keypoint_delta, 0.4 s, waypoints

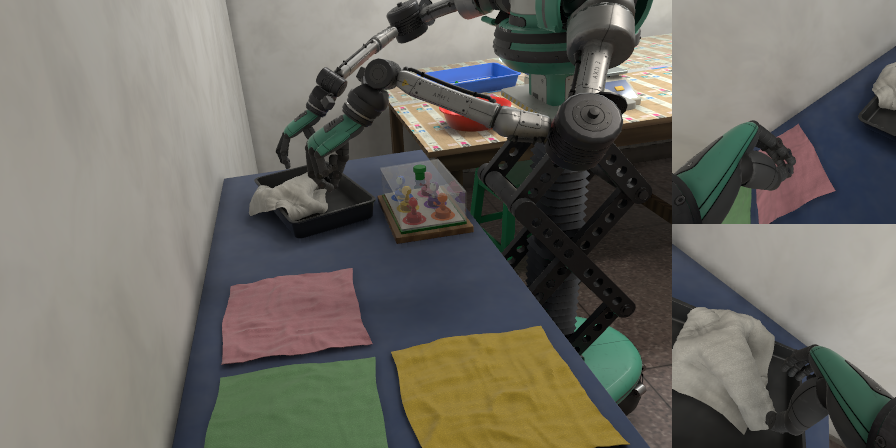R -151 513 1437, 0 100 0, -100 0 -8, 62, tips 15 8 124, 21 85 126, 4 86 126, -12 85 122, -27 88 109. L -56 399 983, -4 100 6, 99 3 10, 0, tips 15 -42 124, 24 -50 125, 6 -50 125, -10 -42 60, -22 -41 55. Base. Camera 608, -5 44 90, 99 11 0

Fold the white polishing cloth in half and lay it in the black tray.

R515505501493499474506500527t500500500i501499500m500500500r500500500l500500500 L500500500500500500500500500t500498499i500501500m500501499r500500500l500500500 B500500500
